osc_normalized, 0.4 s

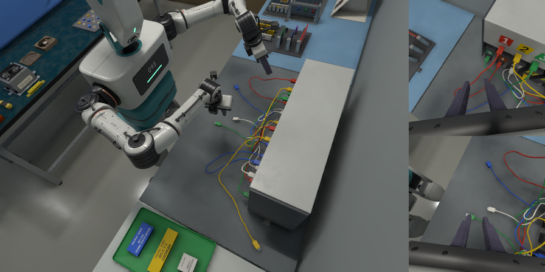R 385 61 122, -8 33 -94, 97 23 -1, 30. L 502 306 199, 31 23 -92, 60 -80 0, 38. Base. Camera 712 -481 968, -33 41 -85, 88 46 -13

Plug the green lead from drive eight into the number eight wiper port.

[0.003, -0.001, -0.029, 0.004, -0.003, 0.447, 0.53, -0.142, 0.034, -0.054, -0.011, 0.011, 0.435, 0.41, 0.000, 0.000, 0.000]
